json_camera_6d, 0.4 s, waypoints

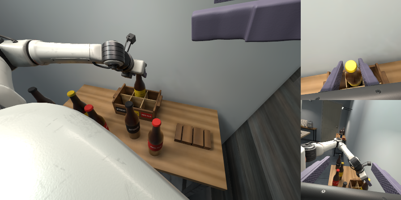R 82 -118 151, -86 -18 48, 45 -71 55, 128. L -54 -130 614, 21 1 98, 95 22 -21, 46. Base. Camera 1361, 0 -69 -73
{"right": {"position": [0.082, -0.118, 0.151], "rotation": [-0.240, -0.684, -0.688, 0.448, -0.707, 0.547], "gripper": 0.128}, "left": {"position": [-0.054, -0.130, 0.614], "rotation": [0.215, -0.976, -0.032, 0.954, 0.217, -0.208], "gripper": 0.046}, "base": [0.000, 0.000, 0.000]}

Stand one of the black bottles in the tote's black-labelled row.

{"right": {"position": [0.082, -0.118, 0.151], "rotation": [-0.240, -0.684, -0.688, 0.448, -0.707, 0.547], "gripper": 0.128}, "left": {"position": [-0.072, -0.149, 0.560], "rotation": [0.186, -0.982, -0.015, 0.966, 0.186, -0.180], "gripper": 0.063}, "base": [0.000, 0.000, 0.000]}
